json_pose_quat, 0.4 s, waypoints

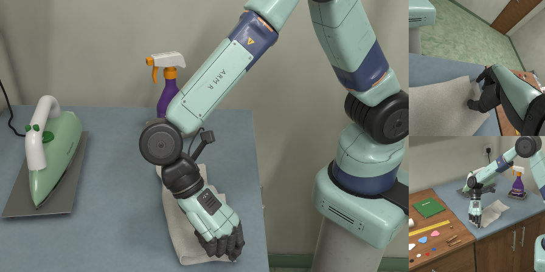R 77 441 16, 2 1 -100, -98 -21 -2, 33, tips 15 14 124, 15 80 125, 7 43 75, -10 40 66, -21 39 60. Camera -288 812 635, 60 -56 -57, -68 -73 0
{"arm": {"position": [0.077, 0.441, 0.016], "rotation": [0.009, -0.778, 0.629, -0.006], "gripper": 0.033, "thumb": [0.015, 0.014, 0.124], "index": [0.015, 0.080, 0.125], "middle": [0.007, 0.043, 0.075], "ring": [-0.010, 0.040, 0.066], "little": [-0.021, 0.039, 0.060]}}

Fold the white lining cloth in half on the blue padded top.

{"arm": {"position": [0.076, 0.442, 0.014], "rotation": [0.013, -0.793, 0.609, -0.011], "index": [0.015, 0.081, 0.125]}}
